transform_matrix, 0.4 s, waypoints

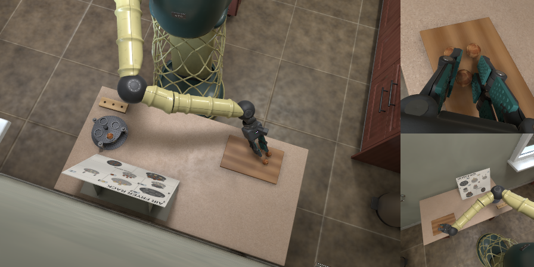R 608 466 60, 47 51 -72, 73 -68 -1, 27. Camera 1051 211 1442, -32 -3 -95, -18 98 3
matrix: 0.493 0.731 0.471 0.608 0.524 -0.682 0.511 0.466 0.695 -0.005 -0.719 0.060; gripper: 0.027

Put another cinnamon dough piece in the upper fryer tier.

matrix: 0.500 0.724 0.475 0.608 0.520 -0.690 0.504 0.466 0.693 -0.005 -0.721 0.074
